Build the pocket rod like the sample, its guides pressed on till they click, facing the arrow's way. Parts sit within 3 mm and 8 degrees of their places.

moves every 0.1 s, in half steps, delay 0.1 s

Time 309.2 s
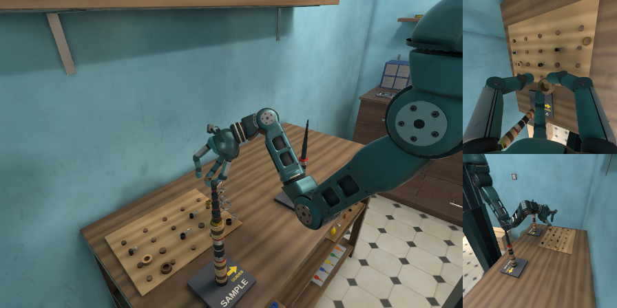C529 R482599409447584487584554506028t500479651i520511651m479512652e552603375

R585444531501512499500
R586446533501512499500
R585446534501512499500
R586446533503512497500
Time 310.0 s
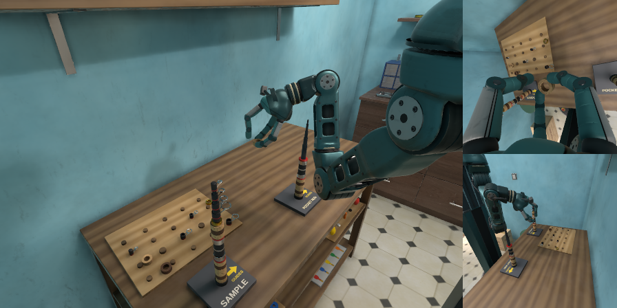C529 R517577423447585500584553492028t500479651i520511651m479512652e566595390

R589452533503512497500
R588454532503512497500
R581460530501510499500
R574466528501508499500
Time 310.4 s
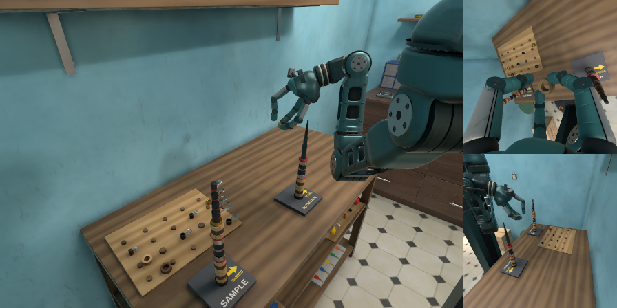C529 R536566430448585506584553486028t500479651i520511651m479512652e579587399

R562476525
R550484520500502500500
R537496515500502500500
R528506510
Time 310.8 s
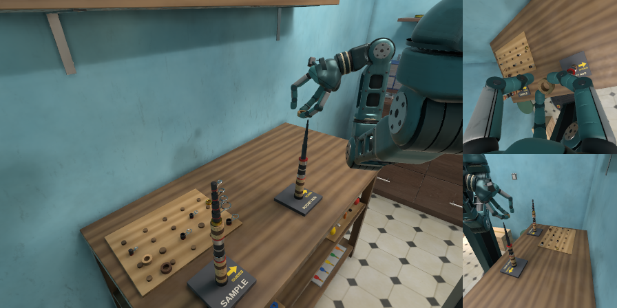C529 R551561436448585509583552483028t500479651i520511651m479512652e589581402

R515518505
R507528502
R501544501
R501556501
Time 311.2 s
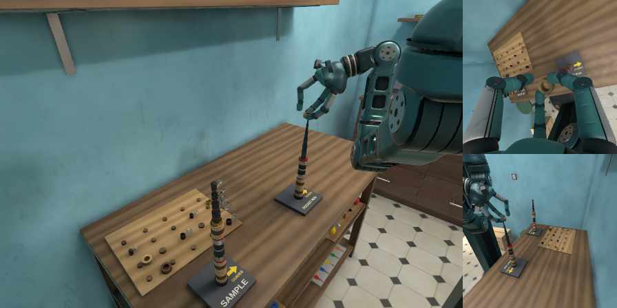C529 R555565437448585509583552482028t500479651i520511651m479512652e590585399

R500564500
R500564500
R499560499
R499554499
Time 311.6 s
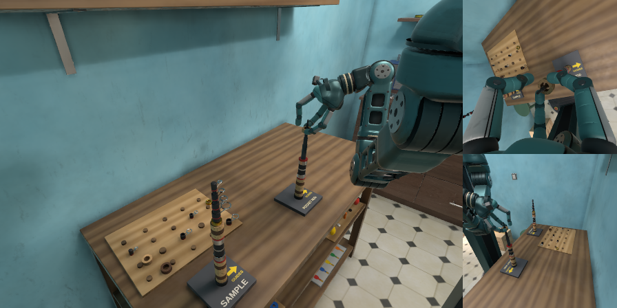C529 R555579437448585509583552482028t500479651i520511651m479512652e588593391

R499542501494500500500
R500532503490500501500
R501534504489500502500
R503540503487500504500
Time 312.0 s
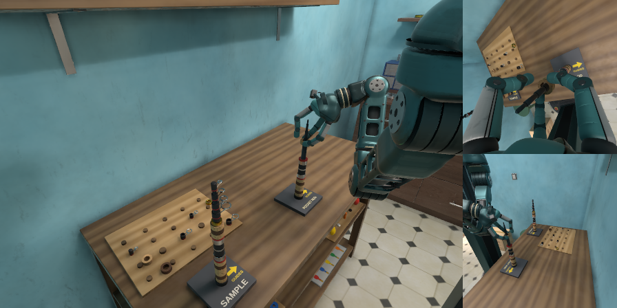C529 R555587437448585506583552480028t500479651i520511651m479512652e587596388

R501546501489500502500
R500548500
R499540501
R500530500
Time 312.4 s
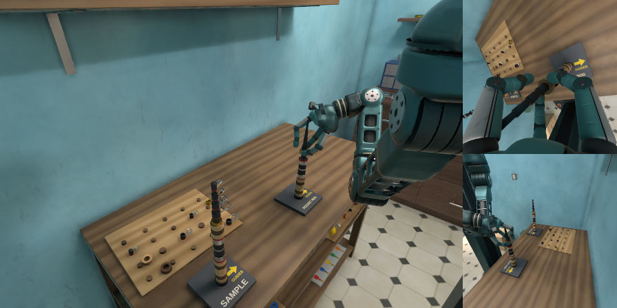C529 R555597438447585499582552477028t500479651i520511651m479512652e586598385

R500516500
hold
hold
hold
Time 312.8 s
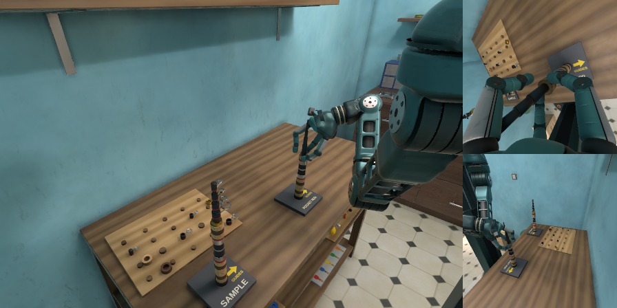C529 R555601438447585500582552477028t500479651i520511651m479512652e585600383

hold
hold
hold
hold
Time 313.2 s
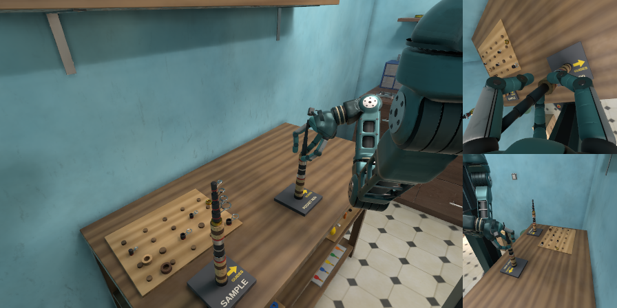C529 R555601438447585500582552477028t500479651i520511651m479512652e585600383

hold
hold
hold
hold
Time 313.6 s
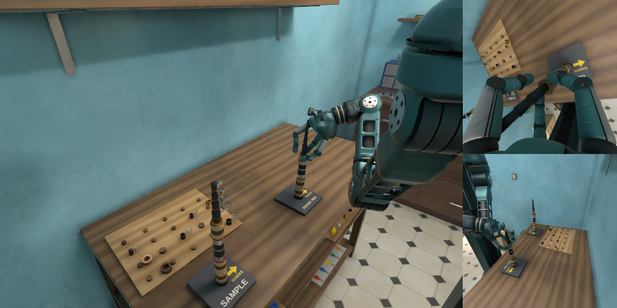C529 R555601438447585500582552477028t500479651i520511651m479512652e585600383

hold
hold
hold
hold
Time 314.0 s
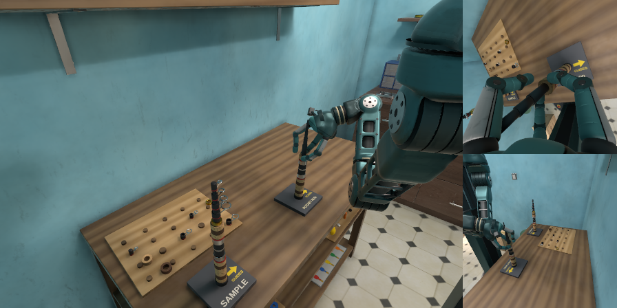C529 R555601438447585500582552477028t500479651i520511651m479512652e585600383

hold
hold
hold
hold
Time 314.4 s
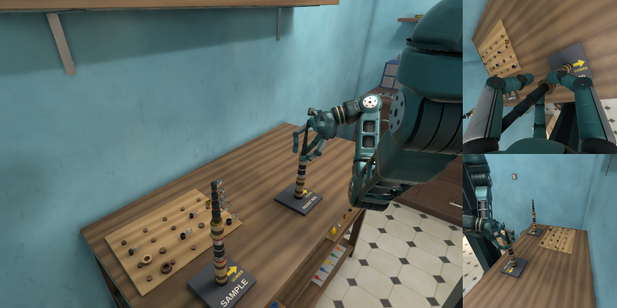C529 R555601438447585500582552477028t500479651i520511651m479512652e585600383

hold
hold
hold
hold
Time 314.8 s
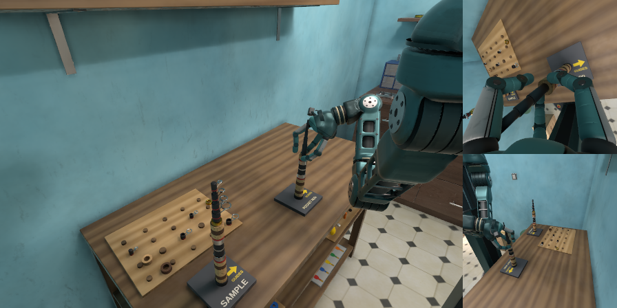C529 R555601438447585500582552477028t500479651i520511651m479512652e585600383

hold
hold
hold
hold
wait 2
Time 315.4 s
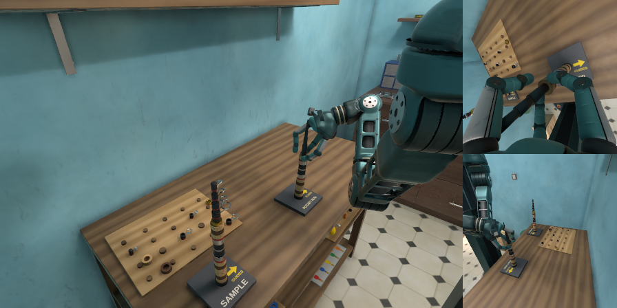C529 R555601438447585500582552477028t500479651i520511651m479512652e585600383

hold
hold
hold
hold
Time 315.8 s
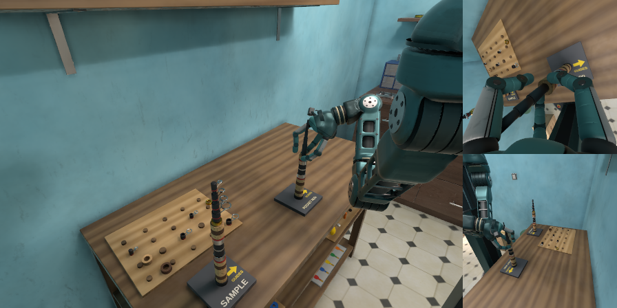C529 R555601438447585500582552477028t500479651i520511651m479512652e585600383

hold
hold
hold
hold
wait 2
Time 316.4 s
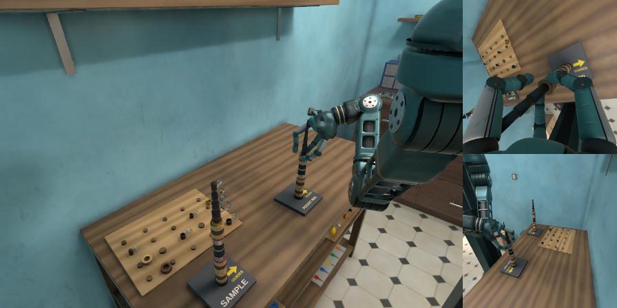C529 R555601438447585500582552477028t500479651i520511651m479512652e585600383

hold
hold
hold
hold
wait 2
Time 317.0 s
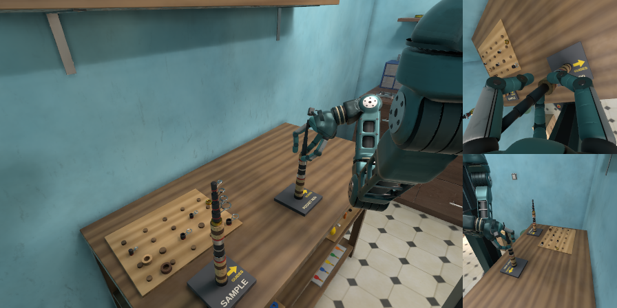C529 R555601438447585500582552477028t500479651i520511651m479512652e585600383

hold
hold
hold
hold
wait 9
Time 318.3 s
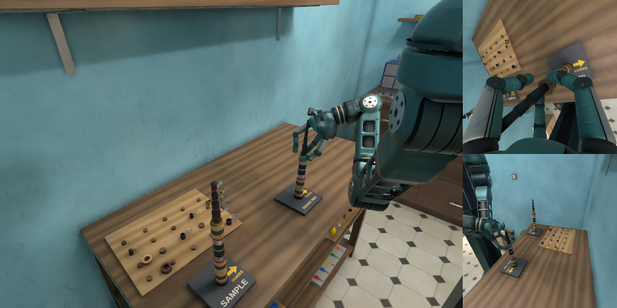C529 R555601438447585500582552477028t500479651i520511651m479512652e585600383

hold
hold
hold
hold
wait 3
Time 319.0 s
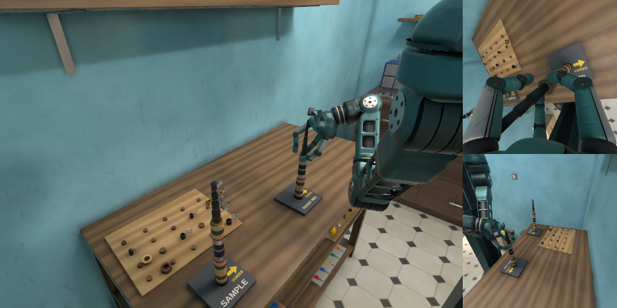C529 R555601438447585500582552477028t500479651i520511651m479512652e585600383

hold
hold
hold
hold
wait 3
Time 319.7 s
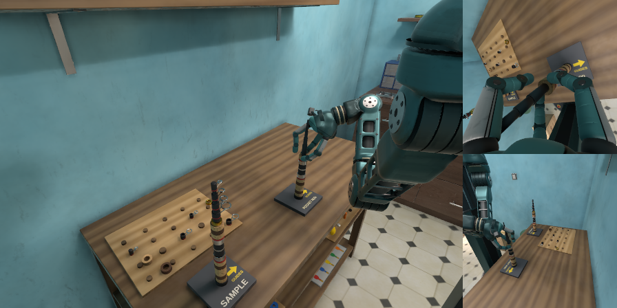C529 R555601438447585500582552477028t500479651i520511651m479512652e585600383

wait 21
Rm505497498
R500498500t500498501i498499500m502499499
Rt500494501i503502500m498501500
R500496500t500491502i506503501m495503501
R500488500i506504501m495503501
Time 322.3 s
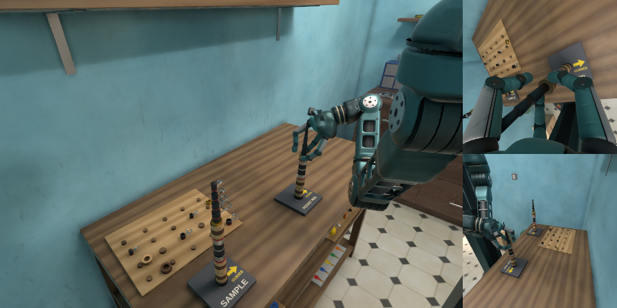C529 R555600438447585500582552477033t500476651i521512651m478513652e585600383

R503476500
R507460502t500498500
R510446505
R510438505
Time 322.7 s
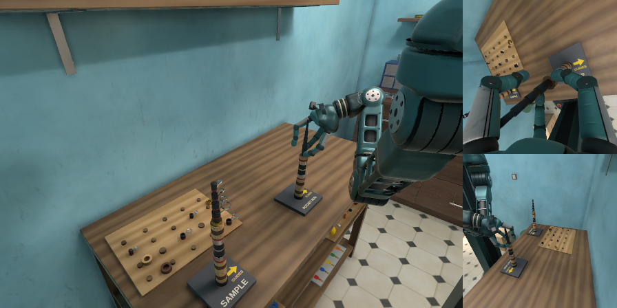C529 R556592438447585500582552477044t500470652i527515652m474515653e587596387

R511436503
R511436503
R511434503
R511434503
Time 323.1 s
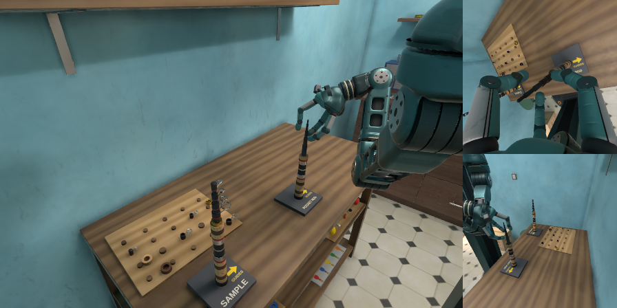C529 R558580439447585500582552477044t500469652i527515652m474515653e590591393

R508434503
R499434501500496500500
R486436496500492500500
R469448490500488500500
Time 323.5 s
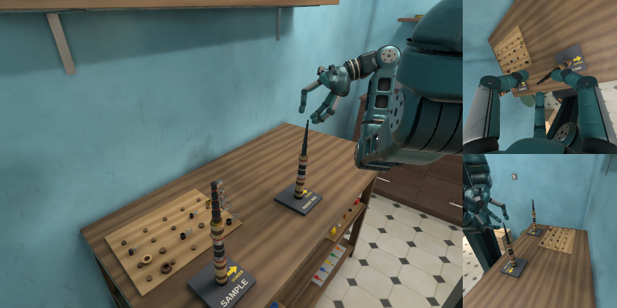C529 R559565439447585499583552478044t500469652i527515652m474515653e593582400

R454462485500486500500
R439478477500482503500
R428494471500480503500
R417510464500478500500
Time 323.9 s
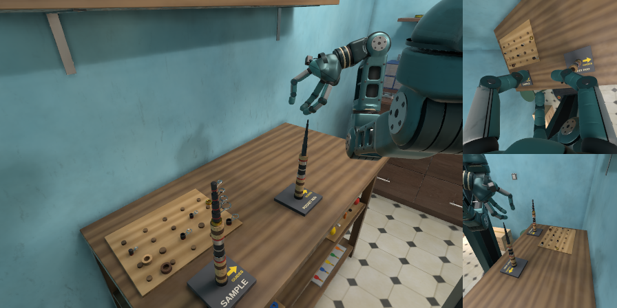C529 R548558435447584492584552488044t500469652i527515652m474515653e588576406

R410522457500476500500
R409534456500474503500
R412542456500474503500
R415546453499474501500
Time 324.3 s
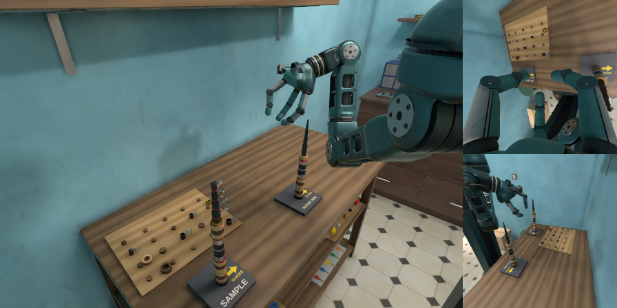C529 R527565425449584481585553506044t500469652i527515652m474515653e571583403

R417548453501474501500
R420552453501474501500
R422556452499474501500
R425558452499474501500
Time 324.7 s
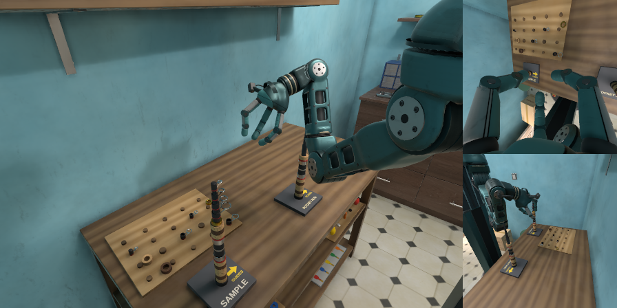C529 R511575415453584473582553521044t500469652i527515652m474515653e562588397

R425558452500474503500
R427560452501474501500
R429562451501476501500
R430564450500484500500
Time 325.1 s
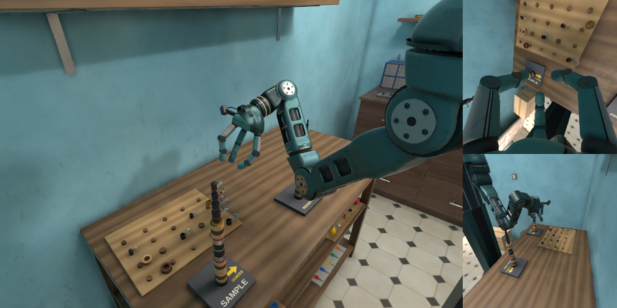C529 R493590403459584463575554538044t500469652i527515652m474515653e550595386

R432564448499492501500
R435564448
R438564449
R438566449501500501500
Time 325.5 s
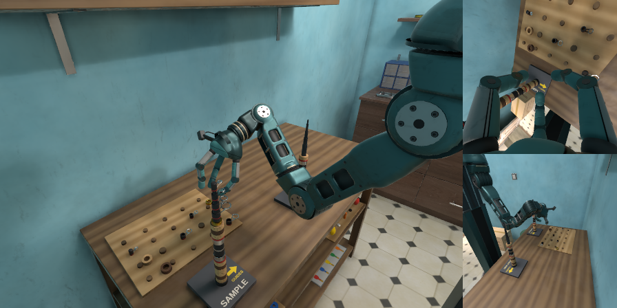C529 R479604392460583461574554541044t500469652i527515652m474515653e546601375

R436568447
R438570446500500500500
R441568446
R442566447
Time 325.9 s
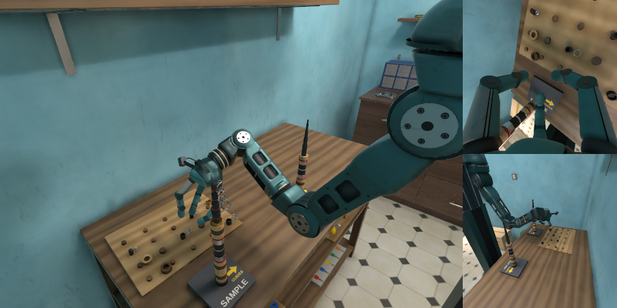C529 R467617381461583461574554541044t500469652i527515652m474515653e544604367

R446562449
R453554456
R461546465
R470534473
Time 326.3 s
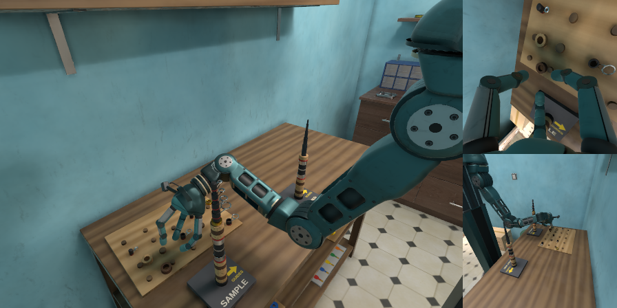C529 R454631370461583461574554541044t500469652i527515652m474515653e541605360

R478524479
R488512489
hold
hold
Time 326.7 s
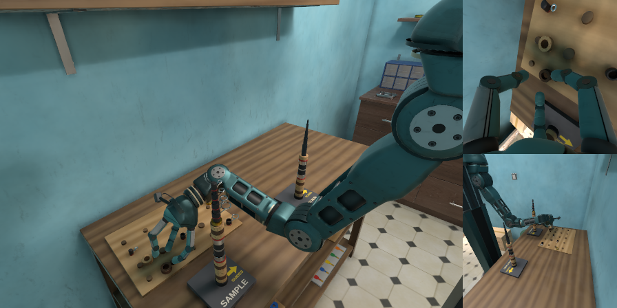C529 R451635367460583461573554541044t500469652i527515652m474515653e540605359

R500500500
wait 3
R495510494
R488522487
R485530484
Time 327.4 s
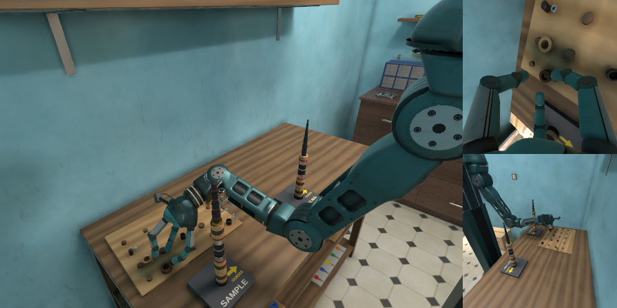C529 R451636367460583461573554541044t500469652i527515652m474515653e540606359

R485528484
R489524488
R492518491
hold
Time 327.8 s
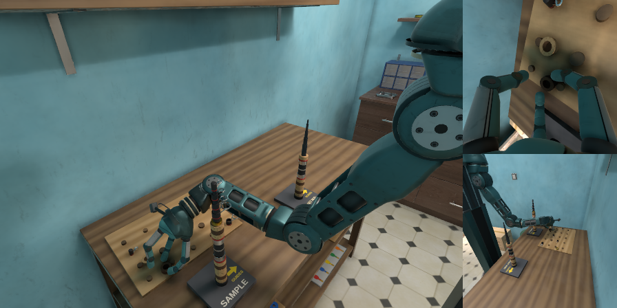C529 R448642364460583461573554541044t500469652i527515652m474515653e539605357

hold
R500502500
hold
Rt500503500i499499501m503499500
R500504500t500508500i494496500m507496500
R500506500t500512500i490494500m510494500
R499506499t500503499i496498499m505497498
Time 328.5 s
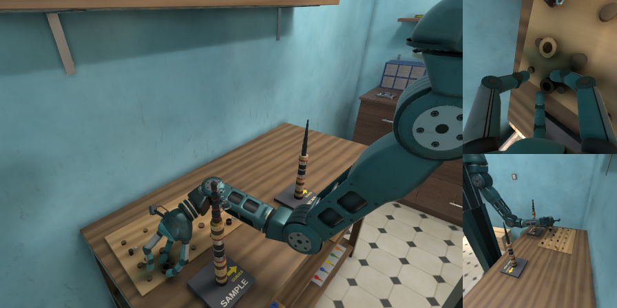C529 R448643363460583461573554541035t500475652i522513652m478513653e539605357

R499506499t500503498i495497498m507496497
Ri495497497
hold
R500498500
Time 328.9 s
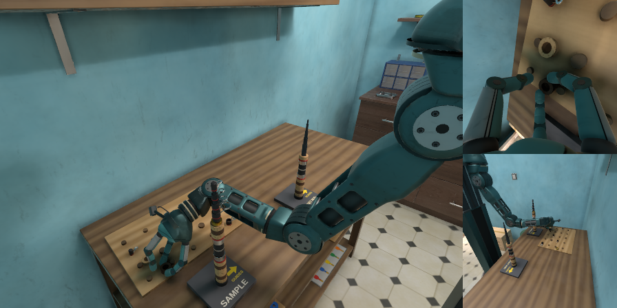C529 R447644363460583461573554541028t500479651i520511651m479512652e539605357

R500488500
R500478500
R500472500
R500472500
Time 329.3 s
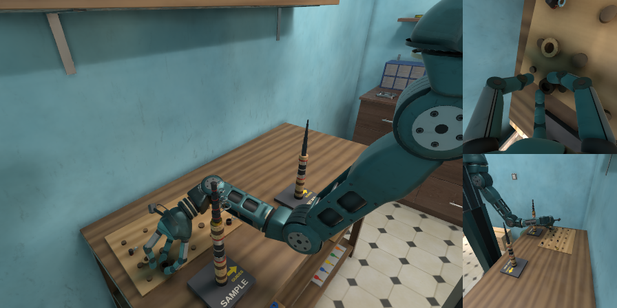C529 R447641363460583461574554541028t500480651i520512651m479512652e539605357

R500476500
R500486500
hold
hold
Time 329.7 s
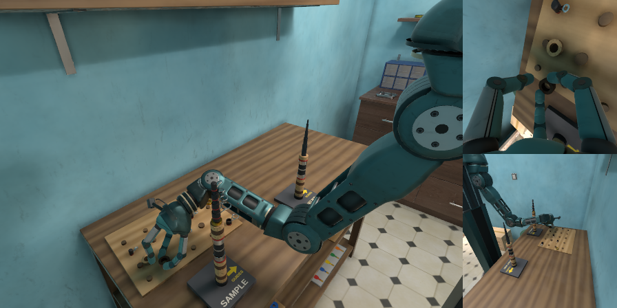C529 R447636363460583461573554541028t500480651i520512651m479512652e539605357

hold
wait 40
R507484507
R518466517
R527452530
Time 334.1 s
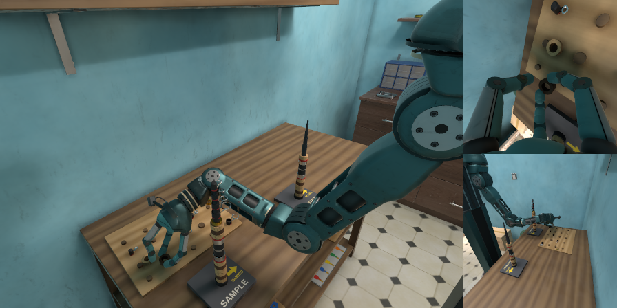C529 R448634364460583461573554541028t500480651i520512651m479512652e539605358

R536446540
R544440552
R552438561
R558436564
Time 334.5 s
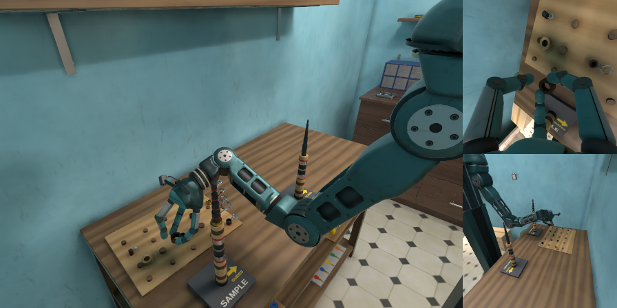C529 R457622374460583461573554541028t500480651i520512651m479512652e540605362

R560438564
R562440563
R565440563
R568442560
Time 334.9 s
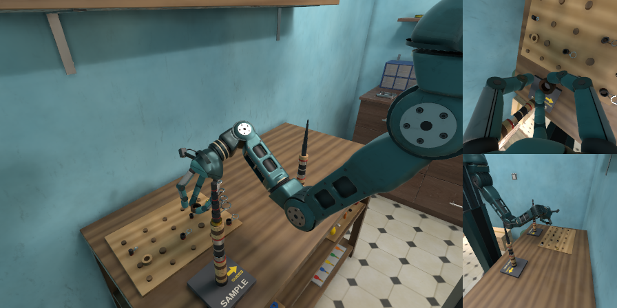C529 R470609388460583461573554541028t500480651i520512651m479512652e543602371

R568444560500504500500
R570444560501512499500
R573444558501518499500
R575446554499524499500
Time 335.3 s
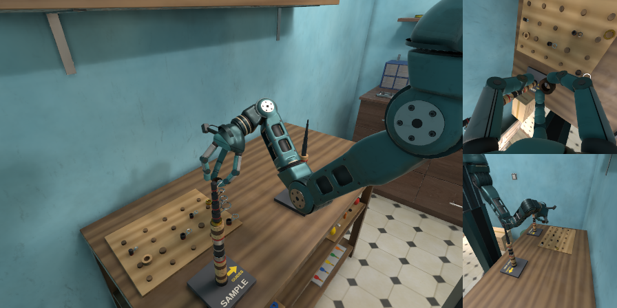C529 R486596401458583465576554537028t500480651i520512651m479512652e547598381

R575446554500528500500
R578446554501528499500
R580448550501528499500
R581448548500528500500
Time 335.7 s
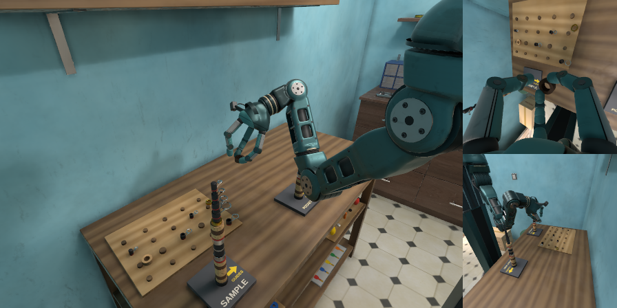C529 R502584413451584474582554521028t500480651i520512651m479512652e556595388

R580450547499528499500
R581450545500528497500
R584452543501528499500
R587452543501528499500
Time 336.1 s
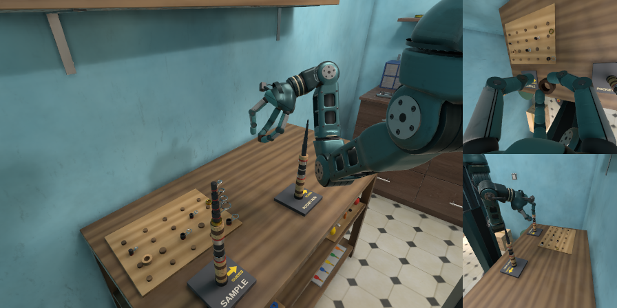C529 R520573424448584485585553502028t500480651i520512651m479512652e566590396

R587454540500528500500
R586458536500526500500
R582464531501524499500
R575470527500520497500
